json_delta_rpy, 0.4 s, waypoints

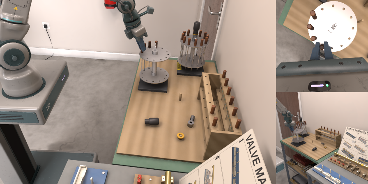R 529 220 204, 30 17 -94, 50 -87 0, 11. Camera 554 -733 691, -4 79 -61, 100 5 0

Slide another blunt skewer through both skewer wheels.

{"arm": {"position": {"x": 0.1, "y": 0.0, "z": 1.0}, "grip": 0.23}}
